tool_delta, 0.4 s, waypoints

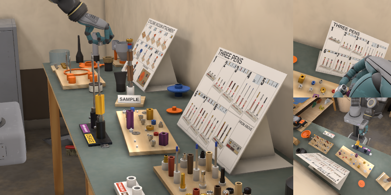R -142 263 1506, 7 95 31, 98 -2 -18, 5, tips 14 25 91, 15 49 92, 5 37 58. Base. Camera 1339, 0 28 96, 100 1 0

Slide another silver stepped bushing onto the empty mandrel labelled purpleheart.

R517466523487499535498t500502499i500497499m500500501 B500500500
